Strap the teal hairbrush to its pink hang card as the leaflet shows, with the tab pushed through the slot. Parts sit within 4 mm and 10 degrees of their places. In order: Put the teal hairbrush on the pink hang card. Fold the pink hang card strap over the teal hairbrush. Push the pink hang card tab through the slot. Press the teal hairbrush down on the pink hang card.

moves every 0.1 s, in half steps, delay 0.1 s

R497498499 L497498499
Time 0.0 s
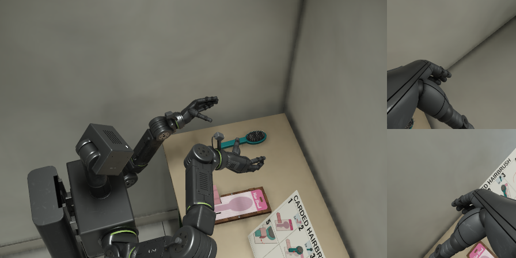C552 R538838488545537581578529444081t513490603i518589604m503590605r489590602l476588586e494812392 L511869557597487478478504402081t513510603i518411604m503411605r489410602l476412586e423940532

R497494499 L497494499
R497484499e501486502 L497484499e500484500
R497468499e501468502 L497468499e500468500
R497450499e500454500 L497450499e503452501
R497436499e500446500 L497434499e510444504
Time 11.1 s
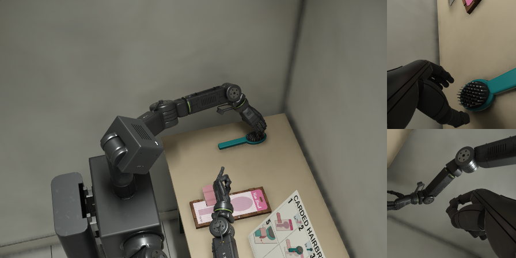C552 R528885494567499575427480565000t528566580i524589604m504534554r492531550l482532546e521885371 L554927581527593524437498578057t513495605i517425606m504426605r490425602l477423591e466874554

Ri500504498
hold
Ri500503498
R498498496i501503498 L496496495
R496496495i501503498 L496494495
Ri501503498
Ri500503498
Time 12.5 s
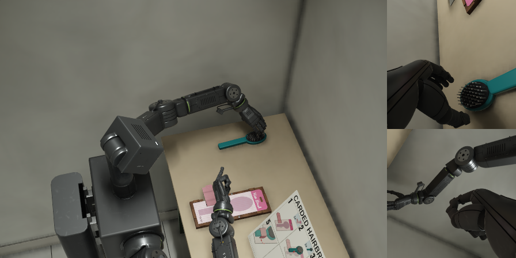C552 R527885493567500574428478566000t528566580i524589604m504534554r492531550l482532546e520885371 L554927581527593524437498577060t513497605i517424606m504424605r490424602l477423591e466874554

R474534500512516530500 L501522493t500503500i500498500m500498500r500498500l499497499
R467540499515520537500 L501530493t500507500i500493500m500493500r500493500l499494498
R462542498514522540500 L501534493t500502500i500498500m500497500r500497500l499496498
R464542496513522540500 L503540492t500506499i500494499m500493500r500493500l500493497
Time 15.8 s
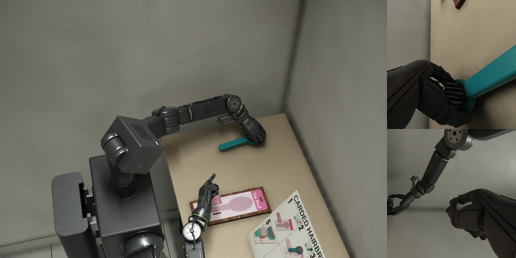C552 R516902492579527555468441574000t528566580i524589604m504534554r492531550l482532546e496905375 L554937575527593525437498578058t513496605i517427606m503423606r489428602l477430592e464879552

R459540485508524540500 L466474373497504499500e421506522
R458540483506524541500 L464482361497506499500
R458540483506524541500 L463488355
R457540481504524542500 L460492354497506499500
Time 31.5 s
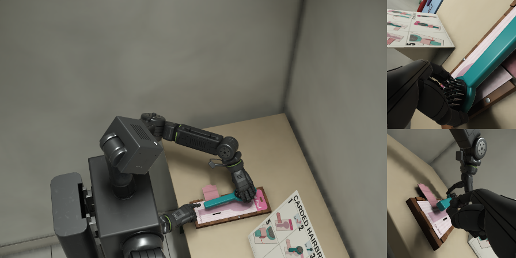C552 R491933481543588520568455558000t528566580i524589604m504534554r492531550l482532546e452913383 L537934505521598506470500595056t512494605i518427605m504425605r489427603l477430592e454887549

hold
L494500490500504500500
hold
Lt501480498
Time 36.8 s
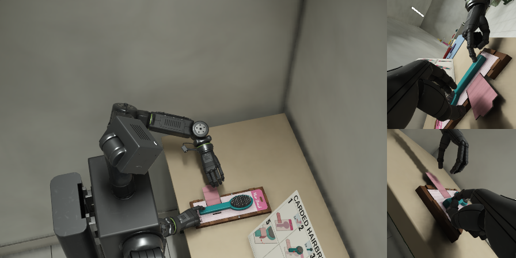C552 R495942483539590519572458555000t528566580i524594600m504534554r492531550l482532546e455913385 L510931519533584457492548587025t513482605i517444606m504444606r490443603l477441592e428880555

Ri500494503 L474542522t500497499i500502499
L483554516t500492498i500504499m500502499
Ri500493503 L492554508t500498500i500499500m499500500
L497542503500500500500
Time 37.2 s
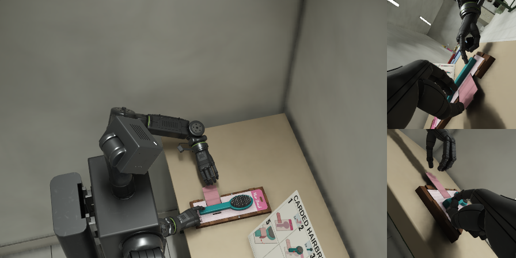C552 R495942483539590519572458555000t528566580i524594601m504534554r492531550l482532546e455913385 L507937522534581452494553585017t513476604i517447605m504446605r490444603l477442592e428885552

L500526500m500499500
Ri500492503 Li500499500
hold
Ri500492503
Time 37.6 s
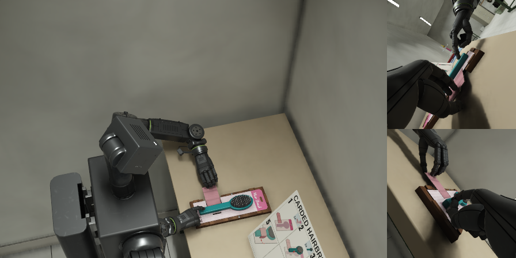C552 R494942483539590519572458555000t528566580i524594601m504534554r492531550l482532546e455913385 L507941523534581452494553585018t512475604i517444605m504445605r490444603l477442592e429886551

Ri500491503 Lt501503500
Lt501504501
L500502496t501505501
R499502498i500491503 L503498486505498502500
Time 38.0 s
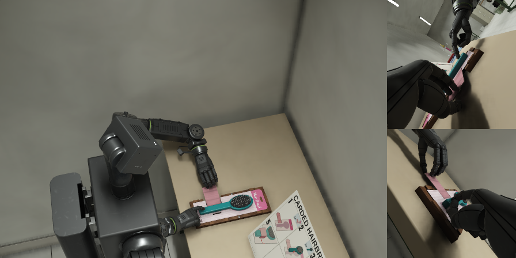C552 R495942483539590519572457555000t528566580i524594601m504534554r492531550l482532546e455913385 L507941523534581452494553585017t512474604i517444605m504445605r490444603l477442592e429886551

L507494475512496504500t501506501
Ri499490503 L507494471524494505500
L507494471534492508500t502505501
L505496476538490508500e491458530
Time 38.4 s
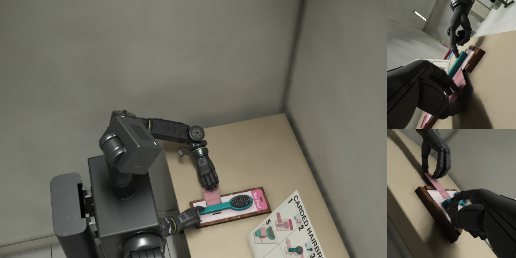C552 R495942483539590519572457555000t528566580i524593602m504534554r492531550l482532546e455913385 L508941519532588465489540591022t512479605i517445605m504445605r490444603l477442592e427884553

L504496479541488509500
Ri500491503 L505498481541488509500
L504498479541488509500t501499500
L504498479541488509500t501497500
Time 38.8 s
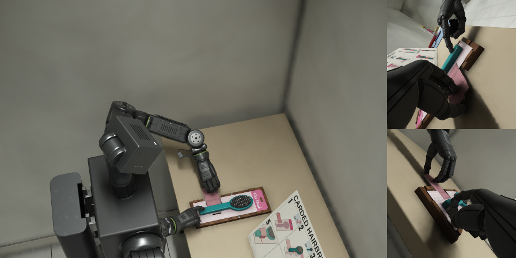C552 R495942483539590519572457555000t528566580i524592602m504534554r492531550l482532546e455913385 L509941517528595488482518597026t513483605i517445605m504445605r490444603l477442592e427877558

L505498476542488508500t500495500
L506496474541488509500t500493499i501498501
L508494468538490508500t500492499
L509492466528492505500t500491498i500500501
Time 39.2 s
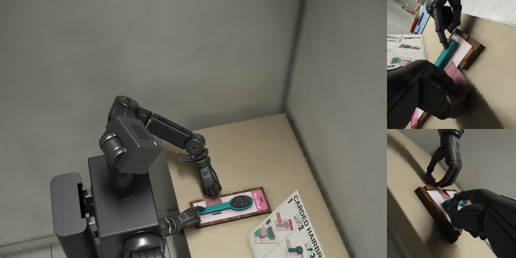C552 R495942483539590519572457555000t528566580i524592602m504534554r492531550l482532546e455913385 L509941514523597511476495597022t513479605i518445605m504445605r490444603l477442592e430875559

L508492466t500493499i500499500
L507492475502498499500t500494499
L504492483488502498500t500497499i500496500m500498500r500498500l500499500
L499492498478506494500t500499499
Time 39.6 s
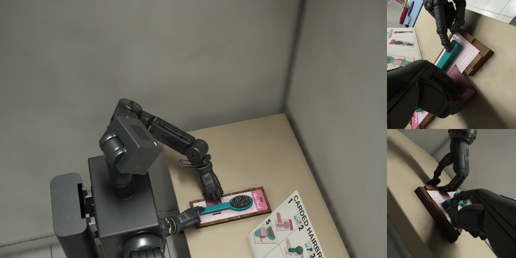C552 R495942483539590519572457555000t528566580i524592602m504534554r492531550l482532546e455913385 L510940511523596513474493596018t513475604i518445605m504444605r490444603l477442592e432877558

L495492509469508493500t500501499i500496500m500498500l500498500
L494496518466510491500t499503500i500496500m500497500r500498500l500497500
L494500522464510491500t500504500i500498500r500498500
L496504517463510489500t500505500i500498500m500497500r500496500l500496500
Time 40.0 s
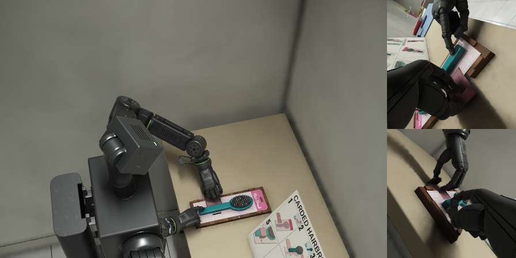C552 R495942483539590519572457555000t528566580i524592602m504534554r492531550l482532546e455913385 L509939513527596492481513597026t513479604i518440605m504441605r490441603l477439592e430875559

L498508512461510490500t500505500m500497500
L498508501461510490500t500505501i500497500m500496500r500496500l500496500
L500506494461510490500
L501500487464508491500t500504500i500497500m500497500r500497500l500497500
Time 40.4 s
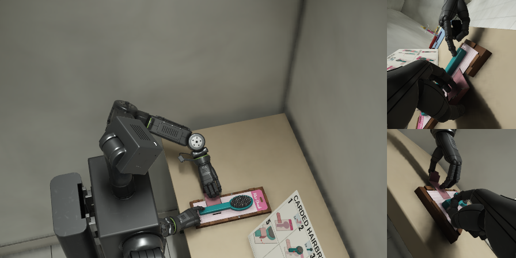C552 R495942483539590519572457555000t528566580i524592602m504534554r492531550l482532546e455913385 L509940513531591473486532594034t513484605i518438605m504437605r489437603l477435592e428880556

L502494484468508492500t500502500i500498500
L503484481475506493500t500503500i500497500m500497500r500497499l500497500
L501474478482504494500m500498500
L504462474488504496500
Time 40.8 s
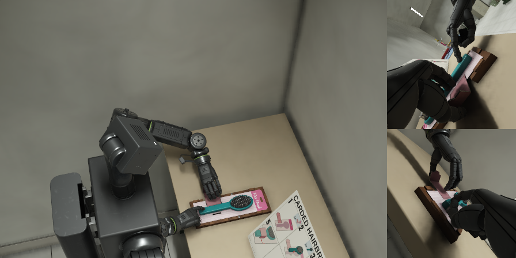C552 R495942483539590519572457555000t528566580i524592602m504534554r492531550l482532546e455913385 L510937509534584458492548588041t512488605i518434605m504434605r489434602l476432592e428884553

L505454470i500499500r500499500
L508450466496502500500e503484512
L508450462i500499500m500499500
L507454456496500500500
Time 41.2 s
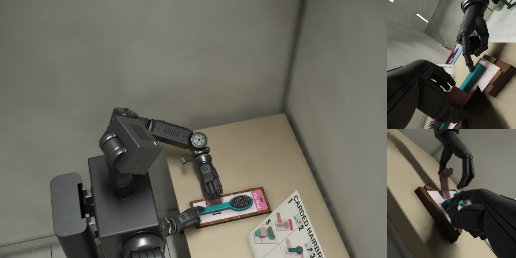C552 R495942483539590519572457555000t528566580i524592602m504534554r492531550l482532546e455913385 L511930504533583455493550586043t512488605i518434605m504433605r489433602l476432592e428882554

L510460450
L511466448
L513474447t500499500i500501500r500502500l500502500
L511482448m500501500r500501500l500501500
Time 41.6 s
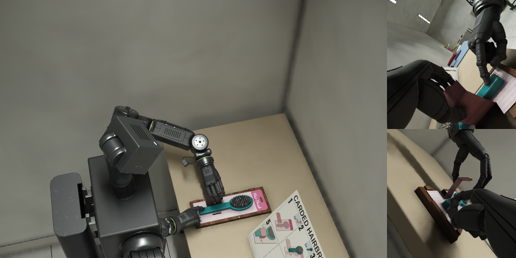C552 R495942483539590519572457555000t528566580i524592602m504534554r492531550l482532546e455913385 L513925497534582454493551586043t512489605i518433605m504433605r489433602l476432592e430883554

L511490450i500503500m500503500r500502500l500503500
L510500457t500496500i500501500m500501500r500505500l500504500
L509508464502500499500t500495500i500502500
Ri500492502 L504516474504500500500t500494500i500502500m500501500r500504500l500504500
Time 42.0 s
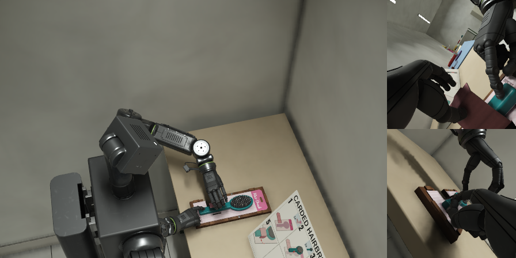C552 R495942483539590519572457555000t528566580i524592602m504534554r492531550l482532546e455913385 L515925490534582454493551586039t512486605i518436605m504434605r489438602l476436592e432885552

L504522483t500495499r500501500l500501500
L502522490507498501500t500495499i500502500m500502500
L502520495507498501500t501496499i500503500m500502500
Lt501497500m500502500
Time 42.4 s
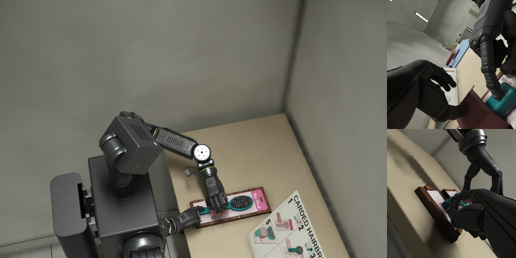C552 R495942483539590519572457555000t528566580i524592602m504534554r492531550l482532546e455913385 L515928488533584458492548588031t512481604i518439605m504437605r489439602l476437592e433887551

L499506498t501498500i500502500m500502500
Lt500498500i500502500m500502500
Lt500502501i499500500m500502500
Lt500503501i500499500
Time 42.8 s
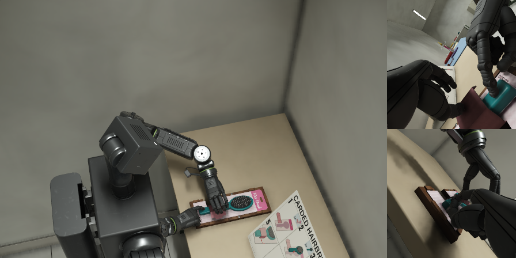C552 R495942483539590519572457555000t528566580i524592602m504534554r492531550l482532546e455913385 L515929489533584458492547588027t512480604i517440605m504439605r489439602l476437592e433887551

Ri500492503 Li500499500
Lt501503500
Lt501503500
R499500498 Lt501503500
R499490498
